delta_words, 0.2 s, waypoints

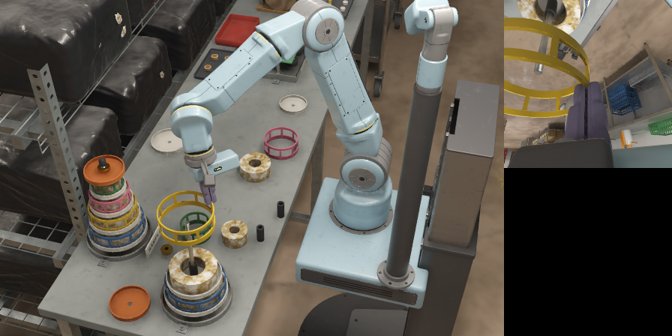R -124 1070 1075, 14 95 -27, 89 0 46, 1. Base. Camera 1382, -2 68 74, 100 3 0

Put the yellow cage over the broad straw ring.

R left 1 down 32 near 2 cw 2 close 1
